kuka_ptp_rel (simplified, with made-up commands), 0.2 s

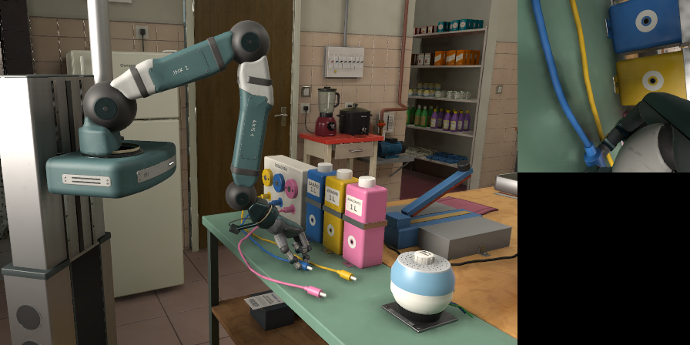R joints -20 59 129 -57 -48, 486 138 15, 47 -31 -83, 55 83 0, 3, tips 15 35 124, 15 62 125, 6 44 69. Torso joints 787. Base. Camera 605 -914 488, -21 95 -22, 98 22 1

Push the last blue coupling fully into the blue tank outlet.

GRIP(0.0)
SET_middle({middle_x 0.0, middle_y 0.1, middle_z -1.5})
